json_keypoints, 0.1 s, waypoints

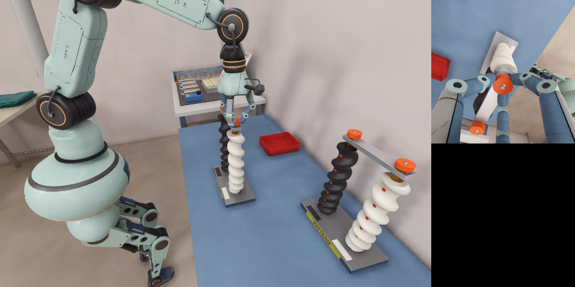R 402 -337 337, 0 0 -100, -91 41 0, 26, tips 0 -22 147, 18 10 146, -18 10 146. Base. Camera 78 -774 619, 41 72 -56, 84 -53 -7
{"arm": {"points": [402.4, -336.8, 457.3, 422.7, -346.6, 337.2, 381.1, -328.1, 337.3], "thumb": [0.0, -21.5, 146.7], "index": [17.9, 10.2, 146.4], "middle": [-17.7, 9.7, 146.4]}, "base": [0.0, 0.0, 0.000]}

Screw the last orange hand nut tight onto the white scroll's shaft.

{"arm": {"points": [402.3, -336.7, 458.4, 416.1, -342.7, 338.4, 387.5, -331.8, 338.4], "thumb": [0.0, -19.5, 145.8], "index": [14.9, 9.2, 145.4], "middle": [-14.7, 7.7, 145.4]}, "base": [-0.5, -0.5, 0.000]}
